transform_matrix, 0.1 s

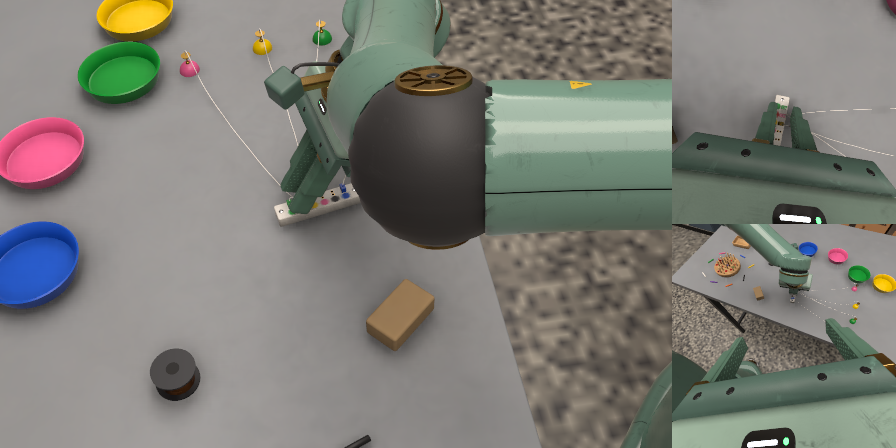R 402 -2 288, 31 69 -65, 95 -28 15, 110. L 582 269 29, 31 41 -86, 80 -60 0, 20. Camera 224 652 623, 40 -48 -78, -82 -57 -7
right matrix: 0.081 0.947 0.312 0.402 0.665 -0.285 0.690 -0.002 0.742 0.152 -0.653 0.288; gripper: 0.110
left matrix: 0.511 0.802 0.309 0.582 0.688 -0.598 0.411 0.269 0.514 0.003 -0.858 0.029; gripper: 0.020

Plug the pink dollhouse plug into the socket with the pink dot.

right matrix: 0.080 0.946 0.313 0.402 0.665 -0.285 0.690 -0.002 0.742 0.152 -0.652 0.288
left matrix: 0.512 0.802 0.309 0.581 0.688 -0.598 0.411 0.269 0.514 0.003 -0.858 0.030; gripper: 0.000
